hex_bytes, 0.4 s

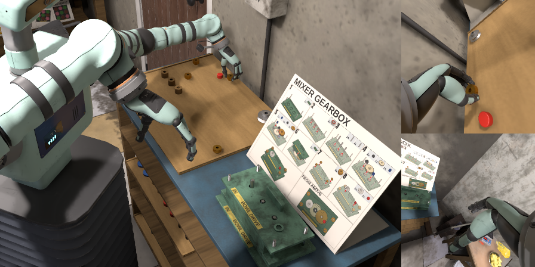R -63 536 591, 0 100 0, 93 0 -37, 81, tips 13 -10 103, 18 89 104, 3 90 105. L 110 969 1450, 0 100 0, -84 0 54, 20, tips 13 -21 104, 20 -53 105, 5 -54 106. Base. Camera 1848, 0 65 76, 100 0 0

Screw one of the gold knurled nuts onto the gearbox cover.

8008008008008008000008008008008008008008008008009717324E27F37FB8D5F1480D7E37F780481280180280F7F3800800800
